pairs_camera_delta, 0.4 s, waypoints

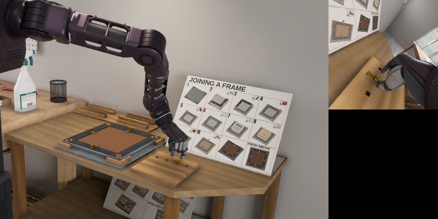R 44 156 1353, -6 95 30, 86 20 -47, 13, tips 13 21 105, 12 58 106, 6 37 62, -9 34 55, -18 33 50. Base. Camera 585, 6 -95 -29

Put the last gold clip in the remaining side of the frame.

position x=-1 y=+17 z=+7 rotation rx=+0.0 ry=+0.0 rz=+0.0 grip=-13 thumb thumb_x=+0 thumb_y=+9 thumb_z=-1 index index_x=+0 index_y=-7 index_z=+0 middle middle_x=+0 middle_y=+0 middle_z=+0 ring ring_x=+0 ring_y=+0 ring_z=+0 little little_x=+0 little_y=+0 little_z=+0 | base forward=+0 left=+0 turn_left=+0.0
